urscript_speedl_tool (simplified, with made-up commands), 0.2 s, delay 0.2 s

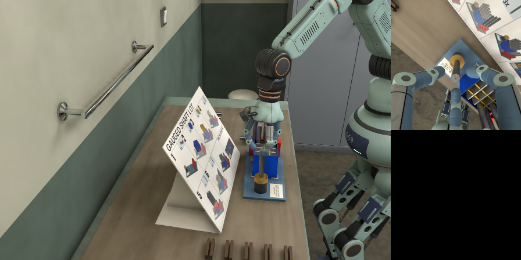R 186 571 942, -7 99 -11, -8 10 99, 40, tips 0 -28 146, 24 14 146, -24 14 146. Base. Camera 750, -1 47 88, 100 3 0

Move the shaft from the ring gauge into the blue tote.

speedl(in_tool([0.000, 0.000, 0.000, -0.04, -0.01, -0.04]), a=5)
rq_move(183)
set_thumb([0.000, 0.000, 0.000])
set_index([0.000, 0.000, 0.000])
set_middle([0.000, 0.000, 0.000])
set_base([0.000, 0.000, 0.00])
